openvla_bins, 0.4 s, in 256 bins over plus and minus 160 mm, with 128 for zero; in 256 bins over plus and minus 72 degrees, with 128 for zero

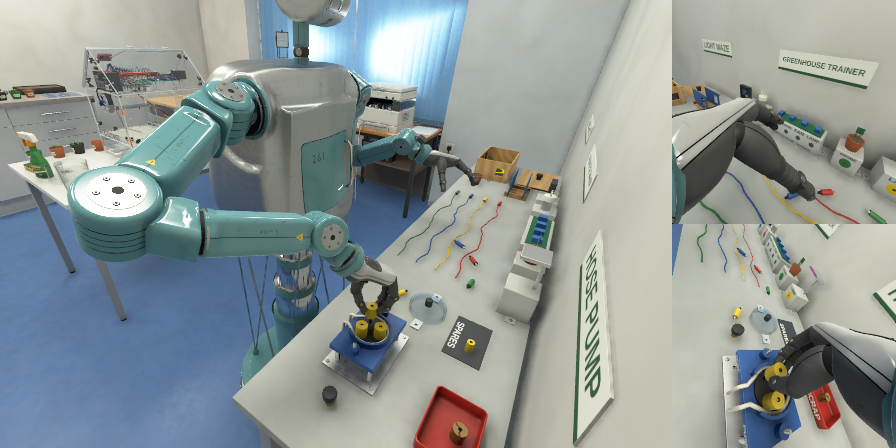R 74 169 650, -2 87 49, 98 -7 17, 16, tips 16 30 124, 24 62 125, 6 61 125. L 388 -125 1002, 31 91 -29, -94 23 -26, 96, tips 15 12 123, 21 -106 124, 4 -106 125. Base. Camera 575, 4 -87 -49

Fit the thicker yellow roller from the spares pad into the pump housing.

127 142 136 128 128 128 5 128 128 128 128 128 128 128 128 128 128 128 128 128 128 128 255 128 128 128 128 128 128 128 128 128 128 128 128
